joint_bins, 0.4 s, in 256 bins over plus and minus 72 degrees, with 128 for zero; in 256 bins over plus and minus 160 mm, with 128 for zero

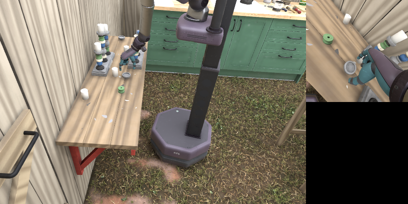R joints -46 72 -22 115 -19 -45 33, 431 199 871, -1 1 -100, 85 52 -1, 51, tips 15 2 125, 15 92 126, 6 44 74, -10 41 66, -21 39 60. Torso joints 878. Base. Camera -2 1367 1625, 16 -75 -64, -97 -25 6

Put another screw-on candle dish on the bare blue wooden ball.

128 131 129 126 129 128 127 134 128 128 128 128 128 128 128 128 128 128 128 128 128 128 128 128 128 128 128
